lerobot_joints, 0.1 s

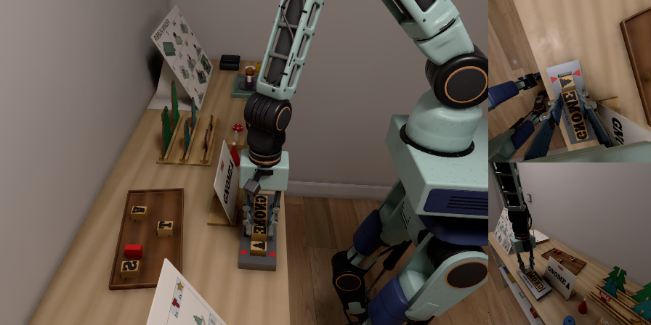R joints 6 39 27 126 -44 25 -34, 395 110 864, 0 -1 -100, 100 0 0, 33. Torso joints 418. Base. Camera 406 771 1489, 4 -82 -57, -100 -6 3
{"j1.pos": 6.4, "j2.pos": 39.3, "j3.pos": 26.7, "j4.pos": 125.7, "j5.pos": -44.0, "j6.pos": 24.7, "j7.pos": -34.0, "grip.pos": 24, "t1.pos": 418.2, "forward.pos": 0.0, "left.pos": 0.0, "turn_left.pos": 0.0}

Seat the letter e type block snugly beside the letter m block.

{"j1.pos": 6.1, "j2.pos": 39.6, "j3.pos": 26.2, "j4.pos": 125.7, "j5.pos": -44.4, "j6.pos": 24.3, "j7.pos": -33.7, "grip.pos": 1, "t1.pos": 418.2, "forward.pos": 0.0, "left.pos": 0.1, "turn_left.pos": 0.0}
